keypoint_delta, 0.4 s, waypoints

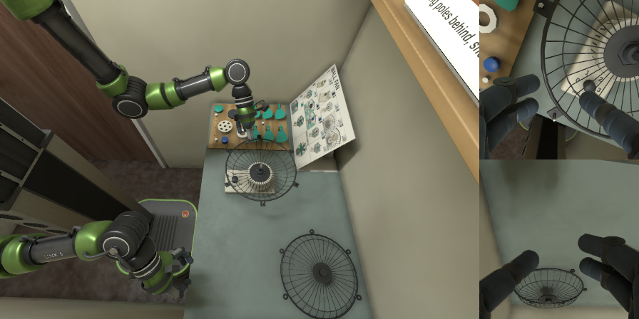R -146 670 35, 34 94 6, -18 0 98, 34, tips 0 -26 146, 12 25 146, -12 25 147. L 23 644 490, 1 100 1, 34 1 -94, 34, tips 0 26 146, 12 -25 147, -12 -25 147. Base. Camera 877, 0 86 51, 100 0 0

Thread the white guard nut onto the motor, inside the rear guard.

R501500502501499495499500504t500500500 L500505508502500495499500504t500502500i500498500m500498500 B500500500
